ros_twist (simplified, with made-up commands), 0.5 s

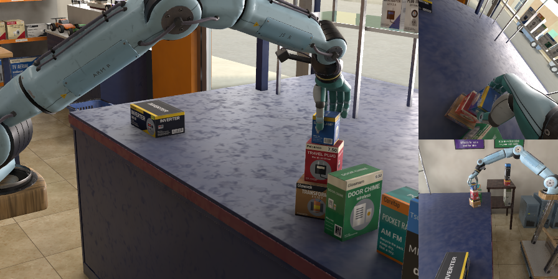R 969 -210 242, 0 0 -100, 83 56 0, 50, tips 16 14 124, 21 79 125, 4 78 125, -13 79 121, -28 76 110. Camera -34 -1218 651, 53 79 -31, 83 -55 0

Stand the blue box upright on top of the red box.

twist: {linear: {x: 0.000, y: 0.000, z: 0.000}, angular: {x: 0.00, y: 0.00, z: 0.00}}
gripper: {position: 0.060}
thumb: {thumb_x: -0.001, thumb_y: -0.035, thumb_z: 0.003}
index: {index_x: 0.000, index_y: 0.022, index_z: 0.001}
middle: {middle_x: -0.002, middle_y: 0.024, middle_z: 0.002}
ring: {ring_x: 0.000, ring_y: 0.015, ring_z: 0.000}
little: {little_x: 0.000, little_y: 0.013, little_z: 0.000}
